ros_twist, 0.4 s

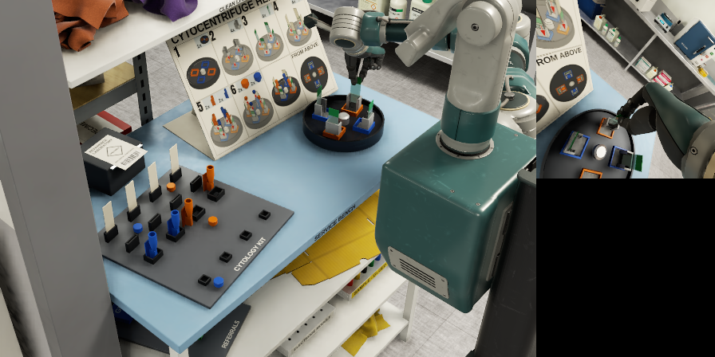R 575 -468 110, 5 -2 -100, 17 -98 3, 0, tips 15 38 124, 23 49 125, 6 51 125, -10 43 57, -22 41 52. Base. Camera -343 834 1113, 52 -56 -64, -74 -68 0

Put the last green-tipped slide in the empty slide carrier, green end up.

twist: {linear: {x: 0.000, y: -0.001, z: -0.024}, angular: {x: 0.00, y: 0.00, z: 0.00}}
gripper: {position: 0.000}
thumb: {thumb_x: 0.000, thumb_y: 0.000, thumb_z: 0.000}
index: {index_x: 0.000, index_y: 0.000, index_z: 0.000}
middle: {middle_x: 0.000, middle_y: 0.000, middle_z: 0.000}
ring: {ring_x: 0.000, ring_y: 0.000, ring_z: 0.000}
little: {little_x: 0.000, little_y: 0.000, little_z: 0.000}
cmd_vel: {linear: {x: 0.000, y: 0.000}, angular: {z: 0.000}}
